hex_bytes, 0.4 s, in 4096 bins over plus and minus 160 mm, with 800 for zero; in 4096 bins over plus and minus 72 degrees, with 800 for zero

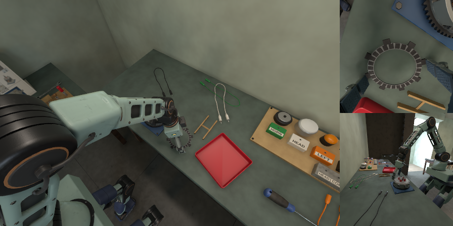R -4 682 288, 21 98 2, -10 0 100, 128. Base. Camera 689, -7 84 53, 100 9 0

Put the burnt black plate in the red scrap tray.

7D77F97578008008001EB800800800
